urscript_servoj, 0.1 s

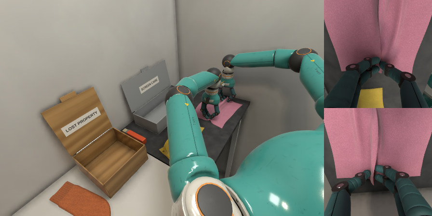R joints 122 68 -98 72 106 -77 1, 632 -312 817, 2 -1 -100, 90 44 2, 8, tips 0 -25 145, 12 1 146, -12 0 146. L joints 132 12 -95 53 -71 81 -88, 546 -135 818, 2 2 -100, -90 -44 -3, 0, tips 0 12 146, 12 -4 146, -12 -3 147. Torso joints 344. Base. Camera -17 327 1392, 77 -28 -57, -41 -91 -11
servoj([2.1254, 1.1856, -1.7093, 1.2559, 1.8465, -1.3466, 0.0246]) # right
rq_move(238) # right
set_thumb([0.000, -0.025, 0.145]) # right
set_index([0.012, 0.001, 0.146]) # right
set_middle([-0.012, 0.000, 0.146]) # right
servoj([2.3094, 0.2172, -1.6502, 0.9186, -1.2407, 1.4090, -1.5431]) # left
rq_move(255) # left
set_thumb([0.000, 0.012, 0.146]) # left
set_index([0.012, -0.004, 0.146]) # left
set_middle([-0.012, -0.003, 0.147]) # left
set_torso([0.344])
set_base([0.000, 0.000, 0.0000])

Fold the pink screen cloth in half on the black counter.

servoj([2.1233, 1.1872, -1.7101, 1.2587, 1.8445, -1.3400, 0.0260]) # right
rq_move(254) # right
set_thumb([0.000, -0.009, 0.140]) # right
set_index([0.012, -0.008, 0.140]) # right
set_middle([-0.012, -0.010, 0.141]) # right
servoj([2.3082, 0.2157, -1.6518, 0.9182, -1.2420, 1.4083, -1.5428]) # left
set_thumb([0.000, -0.004, 0.139]) # left
set_index([0.012, 0.008, 0.141]) # left
set_middle([-0.012, 0.009, 0.141]) # left
